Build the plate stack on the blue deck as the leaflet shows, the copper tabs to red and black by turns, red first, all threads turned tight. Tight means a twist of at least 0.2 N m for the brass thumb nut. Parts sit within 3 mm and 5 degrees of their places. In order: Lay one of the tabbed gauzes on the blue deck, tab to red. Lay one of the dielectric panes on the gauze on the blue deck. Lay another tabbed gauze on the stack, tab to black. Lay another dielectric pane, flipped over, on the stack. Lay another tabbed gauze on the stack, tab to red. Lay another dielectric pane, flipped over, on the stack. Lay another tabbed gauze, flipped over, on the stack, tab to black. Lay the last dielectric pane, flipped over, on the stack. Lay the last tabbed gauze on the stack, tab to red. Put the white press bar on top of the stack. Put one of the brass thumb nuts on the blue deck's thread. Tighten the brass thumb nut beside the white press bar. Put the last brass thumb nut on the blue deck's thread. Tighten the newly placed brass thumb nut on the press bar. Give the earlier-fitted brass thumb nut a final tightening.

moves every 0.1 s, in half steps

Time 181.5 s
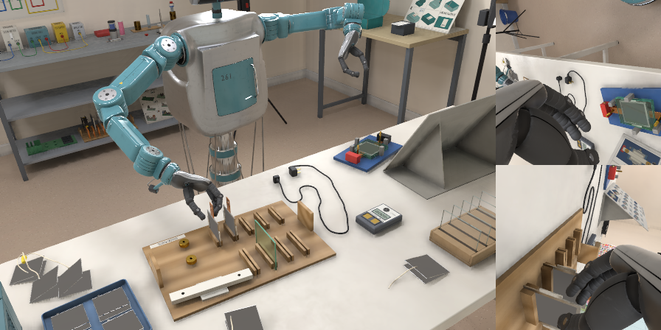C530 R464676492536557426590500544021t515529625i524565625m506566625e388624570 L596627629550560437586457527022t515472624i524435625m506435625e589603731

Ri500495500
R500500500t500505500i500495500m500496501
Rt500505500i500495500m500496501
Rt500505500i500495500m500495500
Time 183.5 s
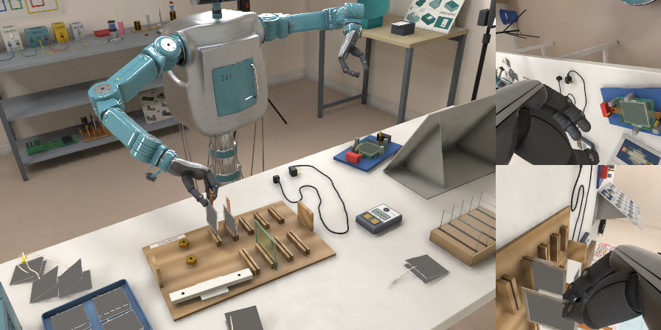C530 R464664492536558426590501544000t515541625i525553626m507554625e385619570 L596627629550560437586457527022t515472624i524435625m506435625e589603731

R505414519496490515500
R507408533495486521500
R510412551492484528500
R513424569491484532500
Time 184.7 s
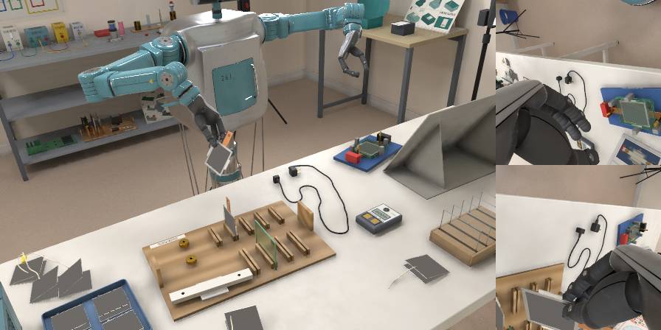C530 R471640525527562426563546562000t515541625i525553626m507554626e381607571 L596627629550560437586457527022t515472624i524435625m506435625e589603731

hold
hold
B500502500
B501508498
B502516496
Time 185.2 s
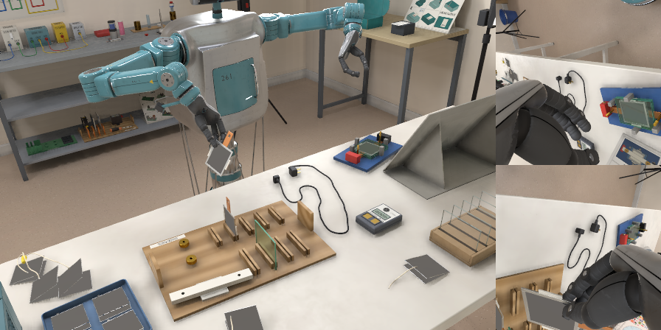C530 R471640526527563427564546562000t515541625i525553626m507554626e382607572 L596627629550560437586457527022t515472624i524435625m506435625e590603731

B502524495
B503533494
B503540492
Rt502511496 B504547491
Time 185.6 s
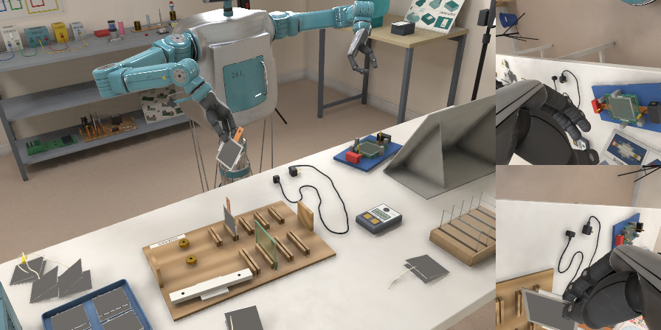C530 R480640534525563426565546561000t515541625i525553626m507554626e391607581 L607627635549560436587457525022t515472624i524435625m506435625e602603737

B505552490
B506557488
B506561487
B506565487
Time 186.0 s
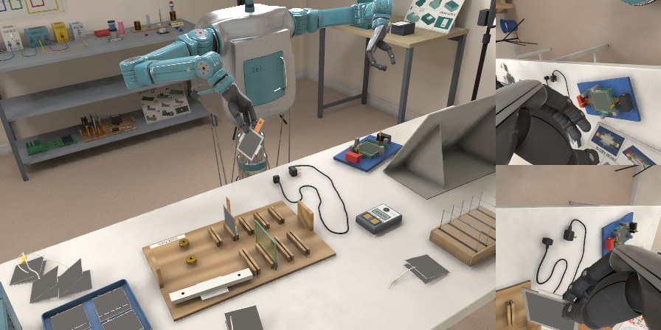C530 R494640545523562425567546559000t516541625i525553626m507554625e409607598 L624627642547560435587457523022t515472624i524435625m506435625e626603746

B506567487
B506568487
B506567486
R500500500 B506566486
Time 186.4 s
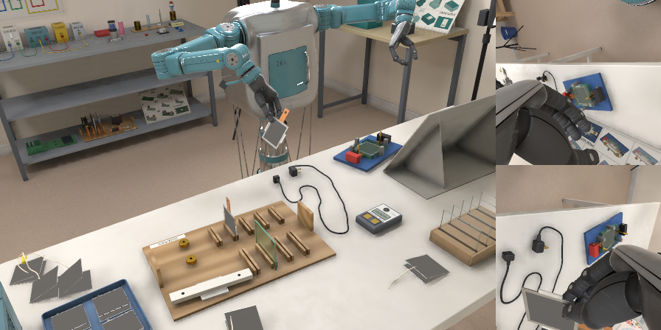C530 R516640563519562424569546556000t516541625i525553626m507554625e430607617 L650627654543560433588457518022t515472624i524435625m506435625e653603756

B506564487
B506561488
B506557489
B505552490
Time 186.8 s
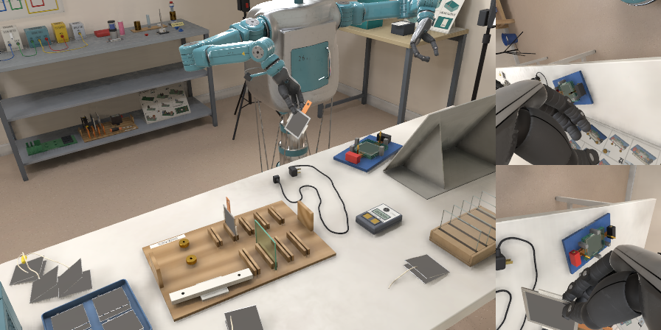C530 R534640577516562424571546553000t516541625i525553626m507554625e451607634 L673627662541560431589457515022t515472624i524435625m506435625e679603764

B504546490
B503540492
B503533494
B502525495
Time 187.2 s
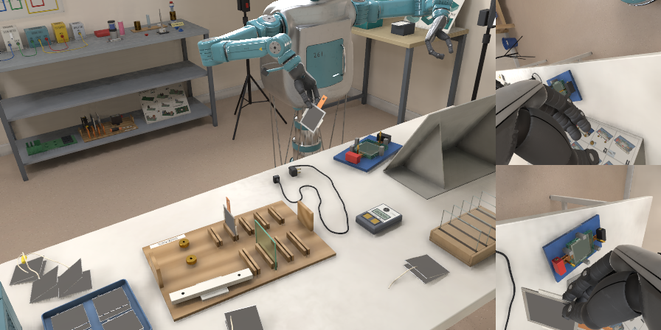C530 R547639585514562423573546551000t516541625i525553626m507554625e465607645 L687627667539560430589457513022t515472624i524435625m506435625e697603769

B501516496
B501508498
hold
hold
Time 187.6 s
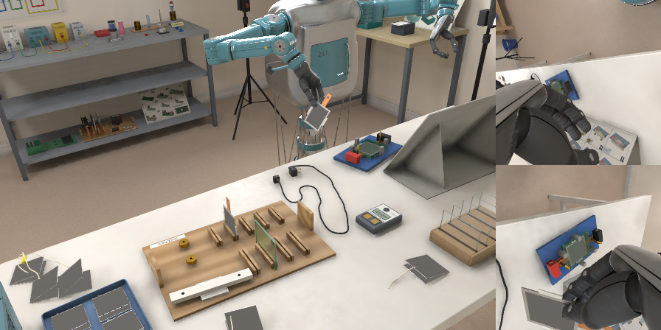C530 R550640587514562423573546550000t516541625i525553626m507554625e469607647 L691627668538560430589457512022t515472624i524435625m506435625e701603770

hold
hold
hold
hold
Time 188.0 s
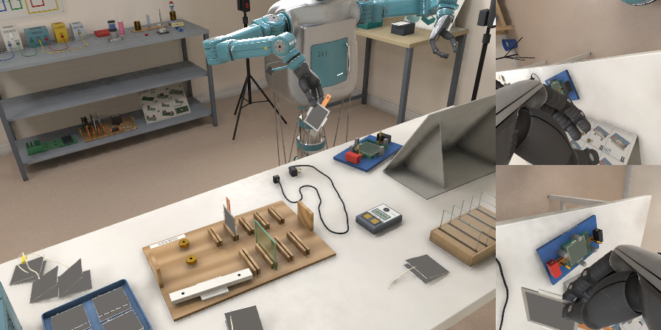C530 R550640587514562423573546551000t516541625i525553626m507554625e469607647 L691627668538560430589457512022t515472624i524435625m506435625e701603770

R502500500
R509498503498498502500
R520496509497496507500
R539500516494490515500
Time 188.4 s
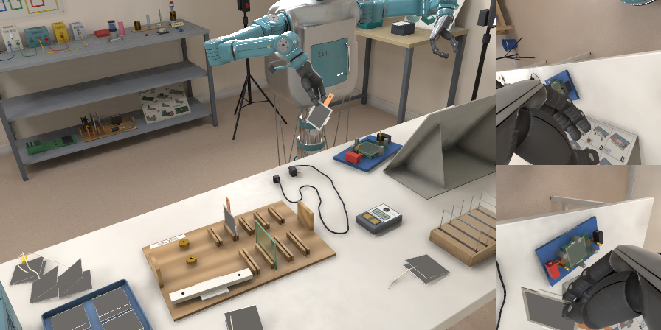C530 R552639588514562423571548551000t516541625i525553626m507554625e470607646 L690627668538560430589457512022t515472624i524435625m506435625e701603770

R558506523491486522500
R576516531488484526500
R582526534486482528500
R584534536486480530500
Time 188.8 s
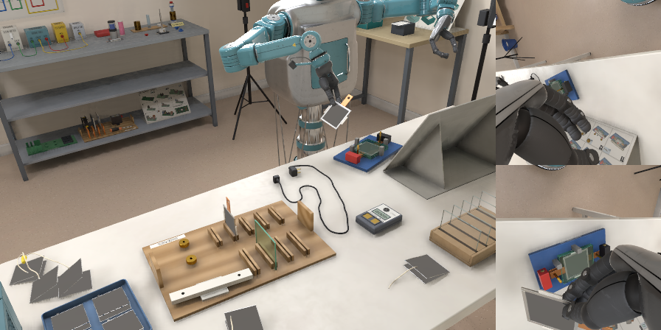C530 R567642594512558420555564554000t516541625i525553626m507554625e484611636 L691627668539560430589457512022t515472624i524435625m506435625e701603770

R582540534486480530500
R580546534486480530500
R578552533488480530500e601512474
R576556531488480530500
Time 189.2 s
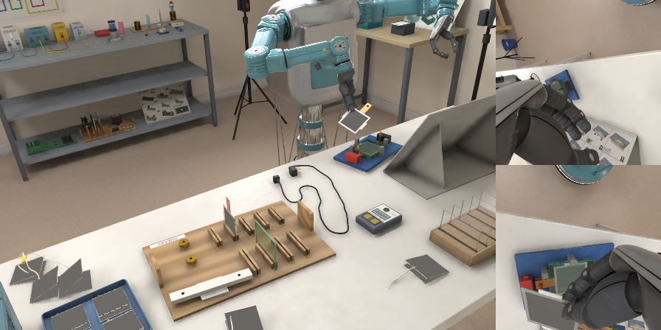C530 R586653601511553416527580554000t516541625i525553626m507554625e505614628 L691627668539560430589457512022t515472624i524435625m506435625e701603770

R571558530486480530500
R561558527488482528500
R548552523489484524500
R533538515492488515500
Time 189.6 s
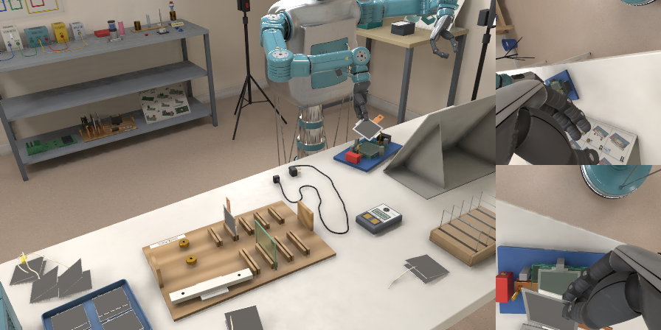C530 R598665606513548413503587548000t516541625i525553626m507554625e524618627 L691627668539560430589457512022t515472624i524435625m506435625e701603770

R518524509495492509500
R507512503499496504500
hold
R500500500
hold
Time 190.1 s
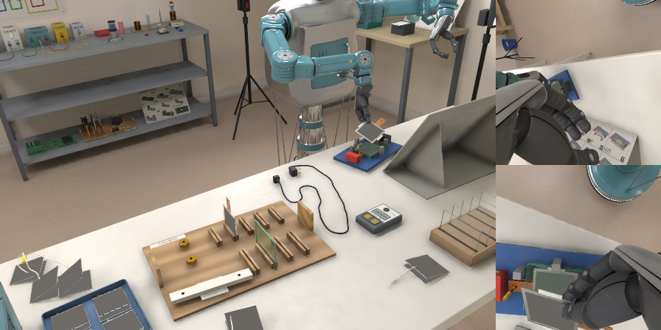C530 R600667606513547413500588547000t516541625i525553626m507554625e528619628 L691627668538560430589457512022t515472624i524435625m506435625e701603770

R500500500
R500504500
R500510500500502500500
R500518502
R498524502
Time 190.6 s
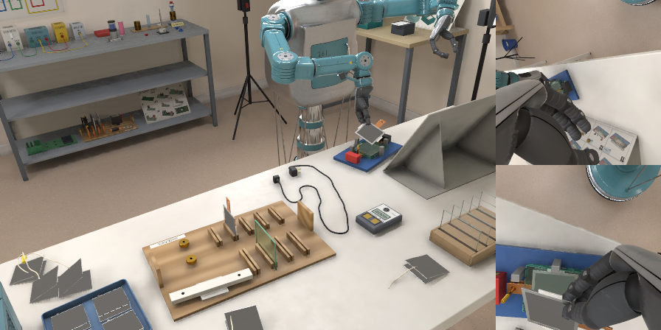C530 R600668606513547413500588547000t516541625i525553626m507554625e528620628 L691627668538560430589457512022t515472624i524435625m506435625e701603770

R498524502502500500500
R500524500
R500524500
R500524500502500500500t503511496m499496498
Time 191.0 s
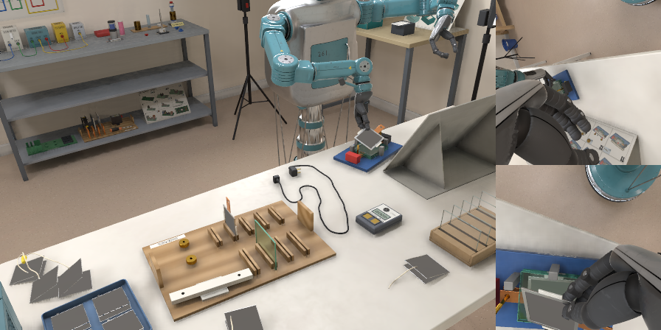C530 R600674607512548413500588548000t516541625i525553626m507554625e528623629 L691627668538560430589457512022t515472624i524435625m506435625e701603770

R500522500504500499500
R502520498506500501500
R502520498512500502500
R502518498517500504500
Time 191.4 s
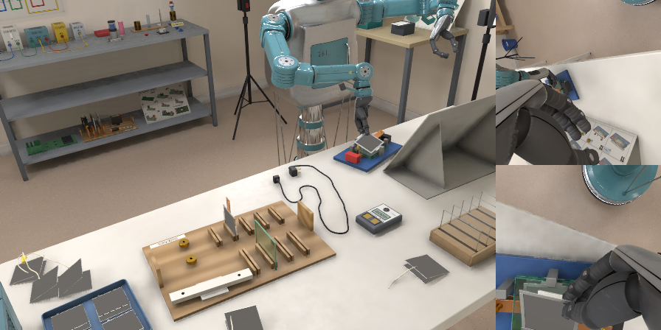C530 R600679606512553416500585553000t516541624i525553626m506555626e528625629 L691627668538560430589457512022t515472624i524435625m506435625e701603770

R501512496514500502500
R499508496512500502500t502508497i498495498m500496498
R499504496512500502500t501503499i499498499m500499499
R501500494516500502500t500499500i500501500m500500499
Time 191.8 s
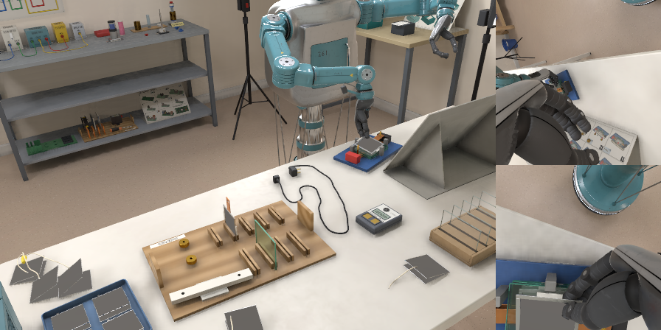C530 R600681606511560421499580560000t516541624i524554626m506556626e529625629 L691627668538560430589457512022t515472624i524435625m506435625e701603770

R501498492525500502500t500499500m500501500
R500498488533500505500t500498500i500501500m500501500
R500498488535500507500t500498500i500502500m500502500
R501498492531500505500t500494500i500508500m500505500
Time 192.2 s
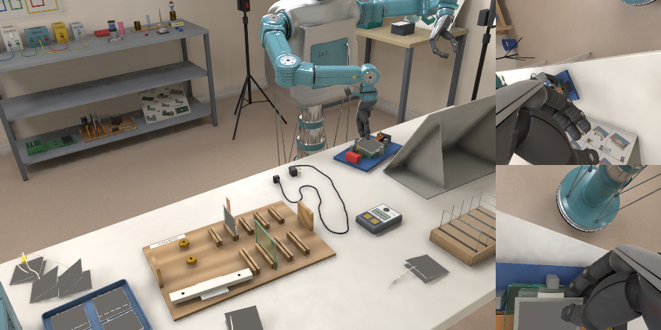C530 R600682605509575434497566575003t516539625i525556626m506558626e532624629 L691627668538560430589457512022t515472624i524435625m506435625e701603770

R496498501521500503500t500491500i500510500m500507499
R493498509510500500500t500492500i499506499
R490500516t500497500i499500499m500502500
R491498518t500498500i499500499m500502500
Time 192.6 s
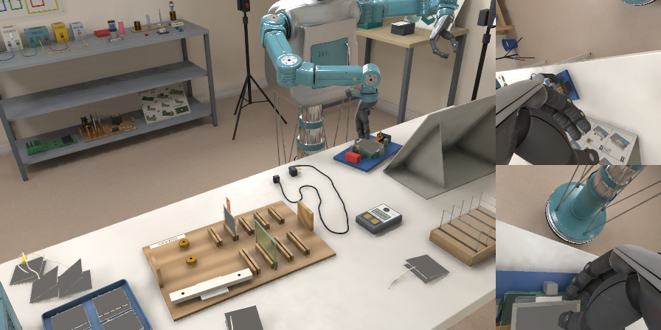C530 R599682606508583445496555583019t515531625i524564626m506565625e532624629 L691627668538560430589457512022t515472624i524435625m506435625e701603770

R492490515496500501500t500498500i500501500m500502500
R492480515492500499500i500502500
R492468515486500498500
R494458513479500497500m500499500
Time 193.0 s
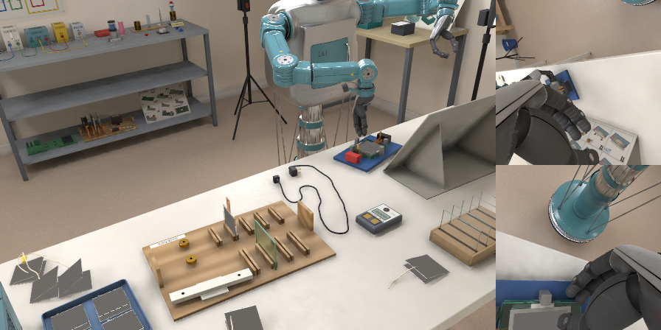C530 R597678609508581441496559581022t515529624i524565625m506566625e528623629 L691627668538560430589457512022t515472624i524435625m506435625e701603770

R496452513473500496500
R496450513469500495500e485472492
R496460511473500496500
R497472509481500497500
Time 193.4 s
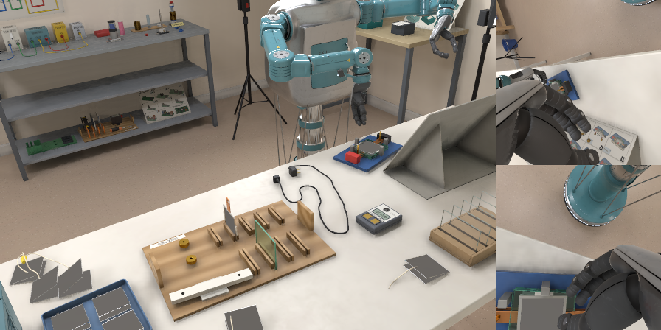C530 R596667612511565425498576565021t515529624i524565625m506565625e525618627 L691627668538560430589457512022t515472624i524435625m506435625e701603770

R499486504
R500496500496502501500
hold
R500500500500500500500
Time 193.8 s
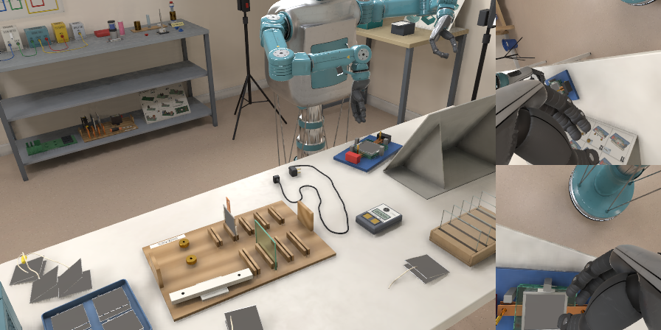C530 R596665612511561422499579562021t515529624i524565625m506565625e525617627 L691627668538560430589457512022t515472624i524435625m506435625e701603770

Rt500497500i500502500m500502500
R496494499502502498500t500491500i500508500m500508500 L498502498500498502500
R493488495503504493500t500491500i500509500m500509500 L495504497503494506500
R484478490504508487500 L489510494503486510500
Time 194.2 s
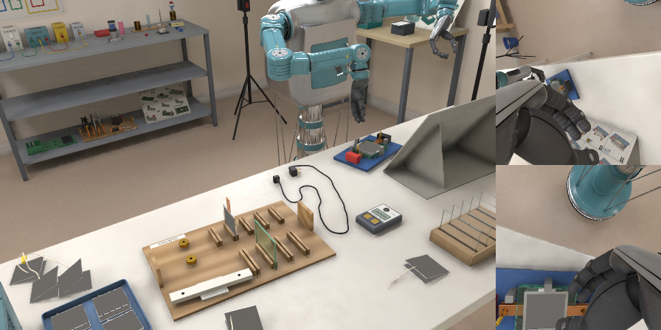C530 R595664612511562422500578562031t515524625i524570625m506570625e524617627 L690627668539561431590458513022t515472624i524435625m506435625e701603769

R476468488505514483500 L486514490504480514500
R469456484507518479500 L482518489507476517500
R469452483509518476500 L480518489507474519500
R467450481510520474500 L480520487507472521500
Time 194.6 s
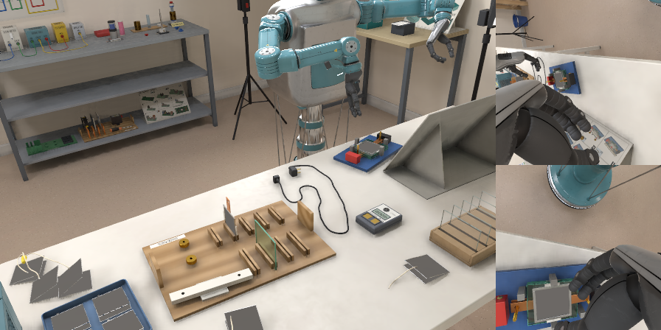C530 R589655609512564424520573565040t515520624i524575625m506575625e513615627 L687631666542569441591468527022t515472624i524435625m506435625e701604766

R465450481510520474500 L480520487507472521500
R465448481508520474500 L480520487507472521500
R465448481508520474500 L480520487507472521500
R467450481508520474500 L480522487507472521500
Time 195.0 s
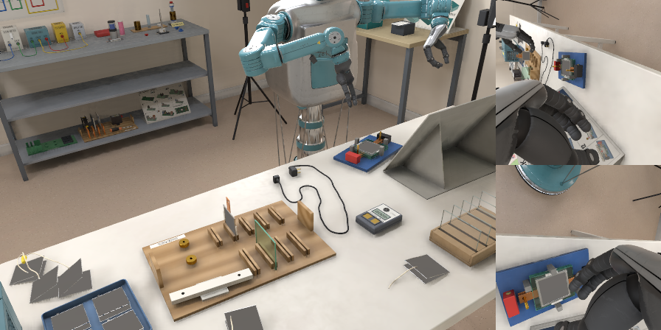C530 R582644605513567427544563565040t515520624i524575625m506575625e500612629 L682636664541579454587480545022t515472624i524435625m506435625e701605761

R467450481508520474500 L482522487507472521500
R465450481510520474500 L482520487507472521500
R465452481510520474500 L482520487507472521500
R469456483509518476500 L482520487507472519500
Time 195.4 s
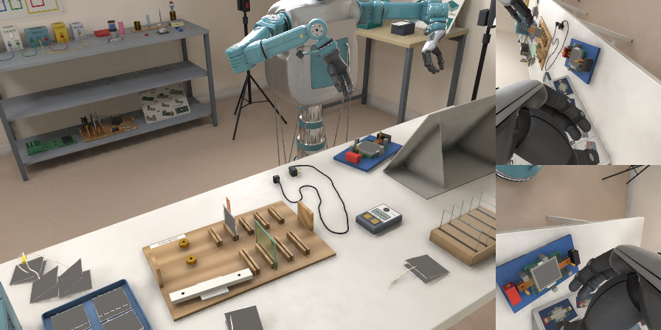C530 R575635602515569429562550561040t515520624i524575625m506575625e489610633 L679640662537586466579489560022t515472624i524435625m506435625e701606757

R474462486505516481500 L482520487507472519500
R480472489504510487500 L482522487507472521500
R489482494503506491500 L484522488507474521500e497504482
R495492497 L484518488507476519500e500500488
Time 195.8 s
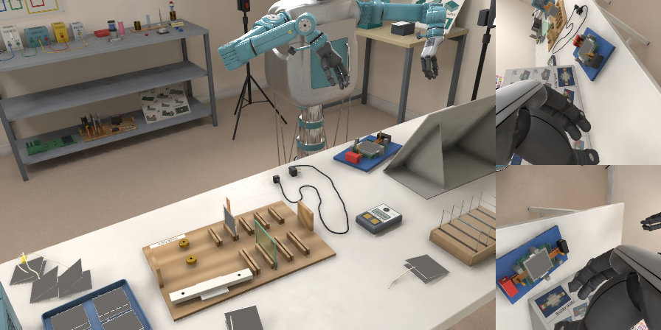C530 R570627599517569430574538556040t515520624i524575625m506575625e484608636 L674646659528594480565497576022t515472624i524435625m506435625e701608753

R498498498500502498500e494496503 L486516490504478516500
L491512493504484512500
L493506497501492508500
L498504498500496502500
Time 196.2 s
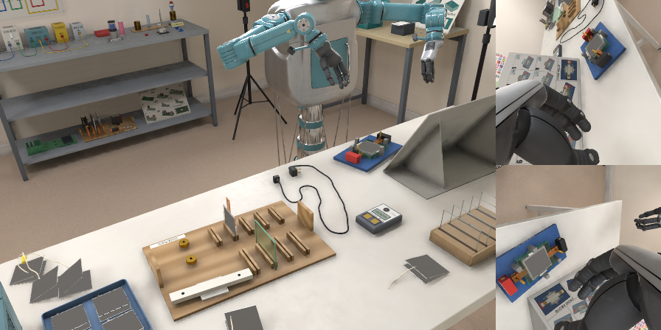C530 R570627599517569430575537555040t515520624i524575625m506575625e483608636 L672649658522596486556500583022t515472624i524435625m506435625e700608751

hold
L500500500500500500500
hold
hold
B502497499
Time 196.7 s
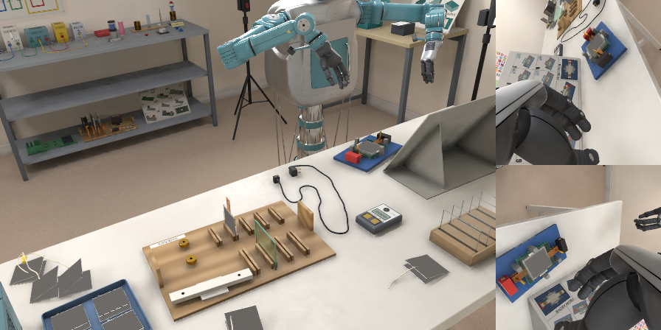C530 R570627599517569430574538555040t515520624i524575625m506575625e483608636 L671649658522597486555500584022t515472624i524435625m506435625e700608750

B504492496
R500502498 B508486493
B511480490
B514475487
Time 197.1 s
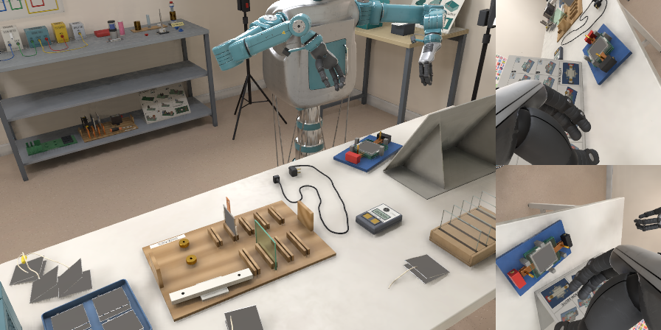C530 R564627594516569429575538554040t515520624i524575625m506575625e477608632 L666649650521597485556500583022t515472624i524435625m506435625e697608742

B516470485
B519465482
B522460480
B524456478
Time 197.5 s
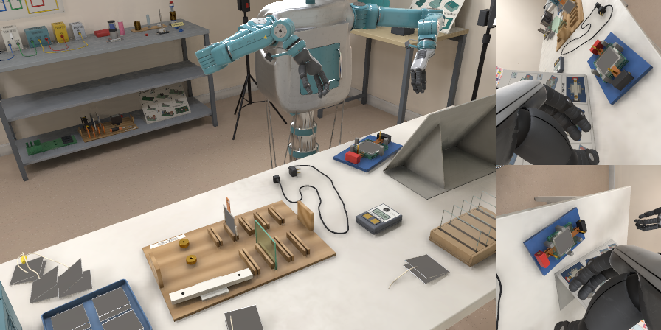C530 R549627582512569429578538550040t515520624i524575625m506575625e462608623 L654649633520597484560500580022t515472624i524435625m506435625e688608720

B526452476
B527449474
B529446472
B531443471
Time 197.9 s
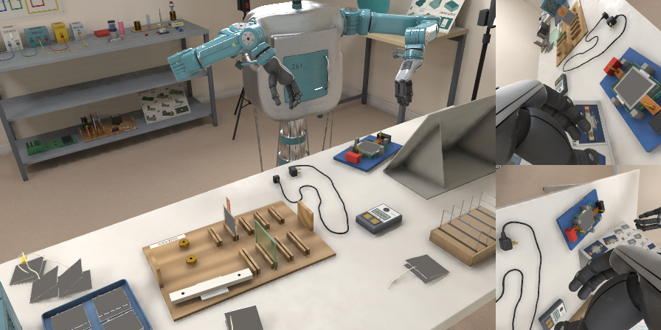C530 R519627560506569428582538543040t515520624i524575625m506575625e439608610 L629649602519597483567500574022t515472624i524435625m506435625e672608689

B532441470
B532440470
B532439469
B533438468
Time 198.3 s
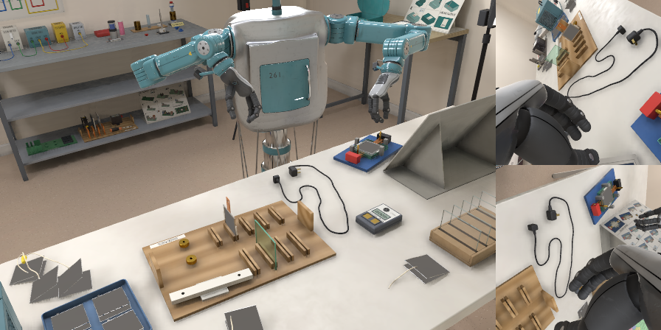C530 R486627539499569428586538535040t515520624i524575625m506575625e411608597 L599649571517597481574500568022t515472624i524435625m506435625e649608654

B533437468
B533438469
B533439470
B532441470
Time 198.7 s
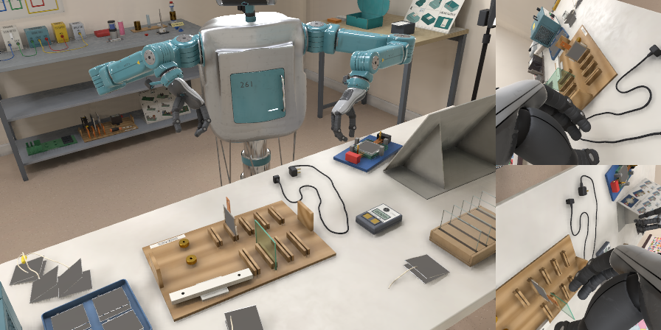C530 R453627524493569428588538528040t515520624i524575625m506575625e380608587 L568649546516597480579500561022t515472624i524435625m506435625e623608620

B530443471
B529445472
B528448474
B526452476
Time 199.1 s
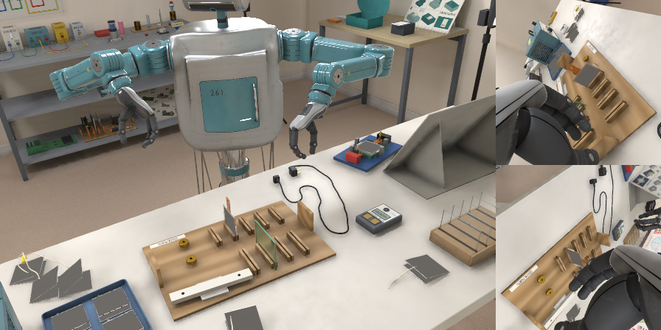C530 R415627509486569429591537519040t515520624i524575625m506575625e352608580 L531649520514597478585500553022t515472624i524435625m506435625e597608592

B524456478
B522460480
B519465482
B517470484
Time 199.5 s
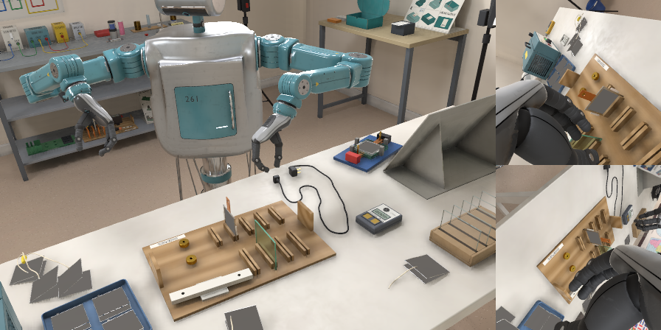C530 R392627503482569430592537514040t515520624i524575625m506575625e331608577 L509649507512597477588500548022t515472624i524435625m506435625e576608573

B514475487
B511480490
B508486492
B505491495
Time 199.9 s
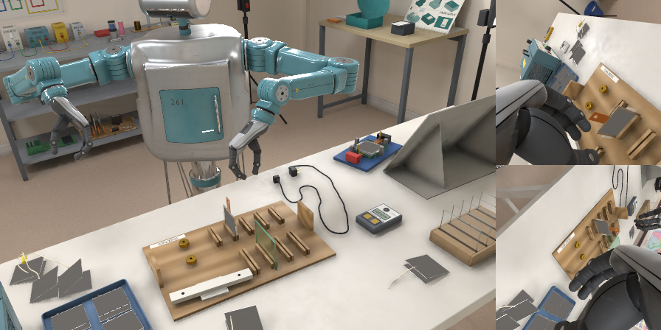C530 R377627499479569431592537510040t515520624i524575625m506575625e320608576 L494649499512597477590500545022t515472624i524435625m506435625e565608563

hold
hold
hold
L503504491
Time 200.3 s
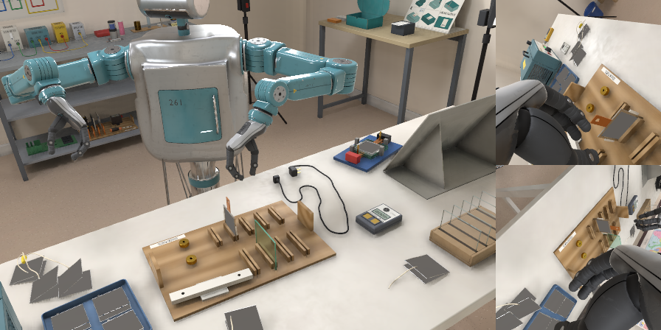C530 R375627499479569431592538509040t515520624i524575625m506575625e319608576 L492649498511597477590500544022t515472624i524435625m506435625e564608563

L503510481
L509518464
L514526449
L516534435
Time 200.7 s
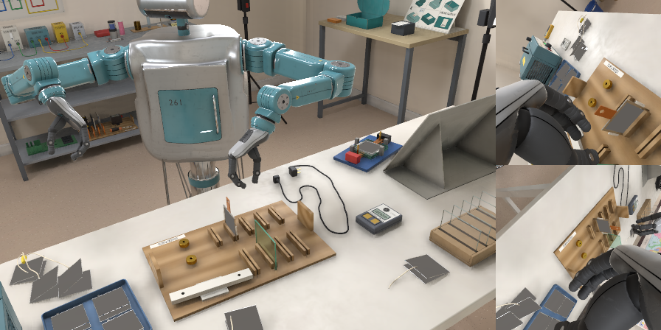C530 R375627499479569431592538509040t515520624i524575625m506575625e319608576 L494652491511597477590500544022t515472624i524435625m506435625e562610560

L517536427
L518534431
L517530441
L512520458
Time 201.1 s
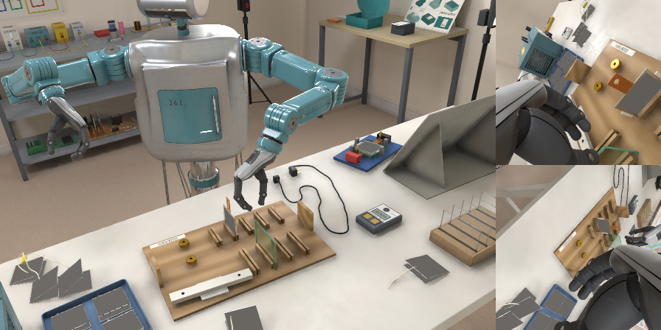C530 R375627499479569431592538509040t515520624i524575625m506575625e319608576 L497659478511597477590500544022t515472624i524435625m506435625e555614554

L506514475
L504506489
hold
hold
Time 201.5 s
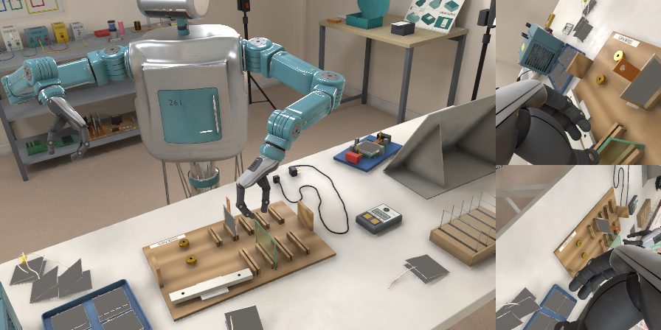C530 R375627499479569431592538509040t515520624i524575625m506575625e319608576 L498662473511597477590500544022t515472624i524435625m506435625e553615553

hold
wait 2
L498500498
hold
hold
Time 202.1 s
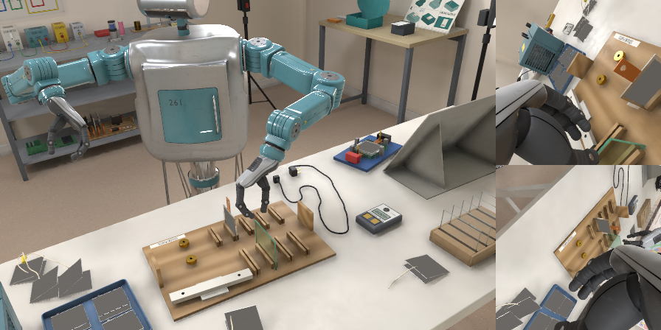C530 R375627499479569431592538509040t515520624i524575625m506575625e319608576 L498661473511597477590500544022t515472624i524435625m506435625e553615552

hold
L500506500
L502512498
L503522493
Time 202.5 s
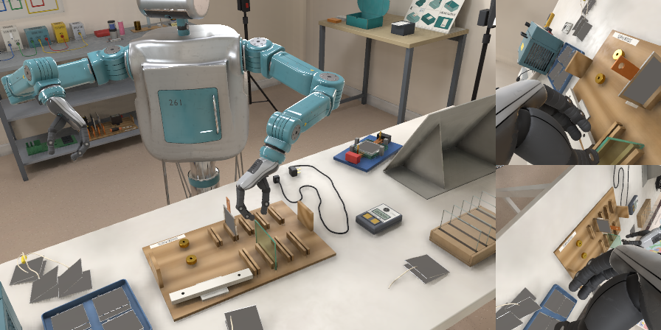C530 R375627499479569431592538509040t515520624i524575625m506575625e319608576 L498663472511597477590500544022t515472624i524435625m506435625e553615552

L503528491
L503530493
L503528495e495504497
L503524493
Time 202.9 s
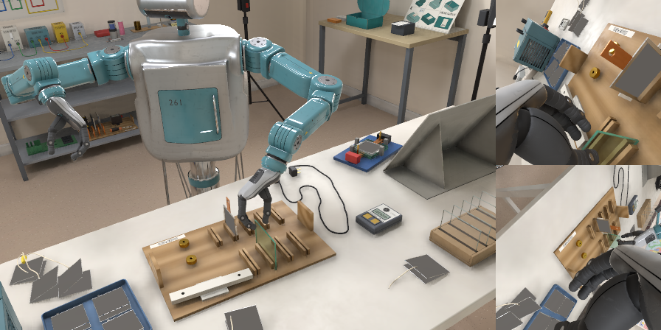C530 R375627499479569431592538509040t515520624i524575625m506575625e319608576 L499669471511597477590500544022t515472624i524435625m506435625e551617552

L503520493
L501516496
L502510498
hold
